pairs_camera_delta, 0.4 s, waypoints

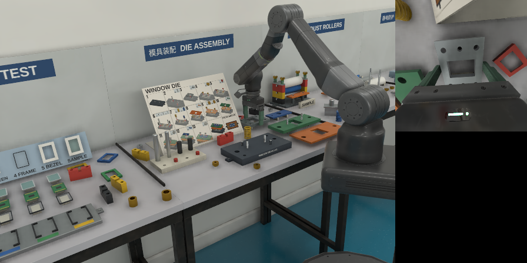R 273 -56 1707, 7 93 35, -53 -26 80, 101. Base. Camera 600, -7 -93 -35

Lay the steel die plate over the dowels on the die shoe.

position x=+0 y=+0 z=+0 rotation rx=-0.1 ry=+0.0 rz=+0.1 grip=-15 | base forward=+0 left=+0 turn_left=+0.0
